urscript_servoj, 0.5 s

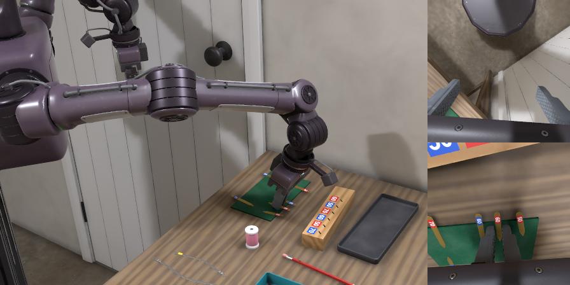R joints 99 21 -129 48 -72 50 -13, 588 -230 19, -22 26 -94, -76 -64 0, 10. L joints 156 19 -112 126 -51 51 -157, 307 20 238, 0 0 -100, 0 100 0, 110. Torso joints 592. Camera 230 -1342 808, 17 86 -47, 97 -23 -7
servoj([1.7348, 0.3687, -2.2586, 0.8417, -1.2633, 0.8661, -0.2318]) # right
rq_move(231) # right
servoj([2.7254, 0.3313, -1.9519, 2.1927, -0.8841, 0.8879, -2.7422]) # left
rq_move(0) # left
set_torso([0.592])

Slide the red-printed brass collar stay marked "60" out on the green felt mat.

servoj([1.7270, 0.3360, -2.3048, 0.7778, -1.2648, 0.9185, -0.2640]) # right
rq_move(218) # right
servoj([2.7254, 0.3307, -1.9521, 2.1917, -0.8842, 0.8885, -2.7427]) # left
